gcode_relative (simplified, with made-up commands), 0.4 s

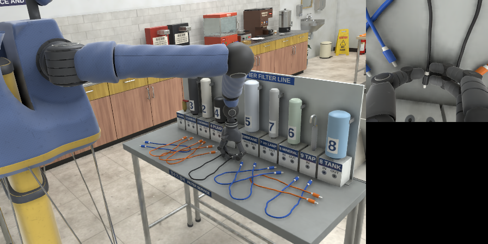R 788 -249 2, 0 1 -100, -20 98 1, 9, tips 0 -17 158, 15 14 160, -15 15 160. Camera -225 -1323 788, 52 77 -36, 81 -59 -8

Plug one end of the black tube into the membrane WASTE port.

G91 G1 X0.3 Y0.0 Z-0.2 A0.0 B0.0 C0.0 S9.3
M100 (thumb) 0.0 -3.8 -0.3
M100 (index) 0.0 -5.8 0.1
M100 (middle) 0.0 2.2 0.5
